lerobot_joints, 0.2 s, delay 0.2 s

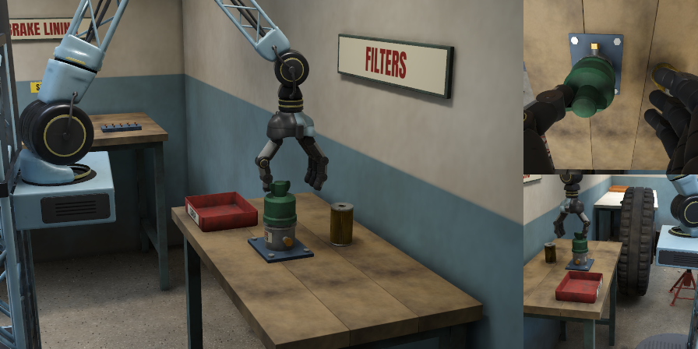R joints -19 22 -23 120 14 40 -18, 602 -8 173, 1 1 -100, 100 7 1, 97, tips 0 -60 176, 30 60 178, 0 60 178, -30 59 178. Torso joints 487. Camera 138 -1504 616, 24 93 -26, 97 -25 0
{"j1.pos": -18.7, "j2.pos": 22.1, "j3.pos": -23.3, "j4.pos": 120.1, "j5.pos": 14.2, "j6.pos": 40.0, "j7.pos": -18.1, "grip.pos": 63, "thumb_x.pos": 0.0, "thumb_y.pos": -59.6, "thumb_z.pos": 175.8, "index_x.pos": 30.3, "index_y.pos": 59.8, "index_z.pos": 177.7, "middle_x.pos": 0.0, "middle_y.pos": 60.2, "middle_z.pos": 178.5, "ring_x.pos": -30.3, "ring_y.pos": 59.0, "ring_z.pos": 178.5, "t1.pos": 487.4}

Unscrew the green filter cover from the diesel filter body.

{"j1.pos": -18.4, "j2.pos": 19.9, "j3.pos": -23.9, "j4.pos": 123.8, "j5.pos": 13.5, "j6.pos": 38.3, "j7.pos": -18.1, "grip.pos": 65, "thumb_x.pos": 0.0, "thumb_y.pos": -62.3, "thumb_z.pos": 175.8, "index_x.pos": 30.3, "index_y.pos": 60.1, "index_z.pos": 177.7, "middle_x.pos": 0.0, "middle_y.pos": 59.9, "middle_z.pos": 178.5, "ring_x.pos": -30.3, "ring_y.pos": 58.5, "ring_z.pos": 178.5, "t1.pos": 487.5}
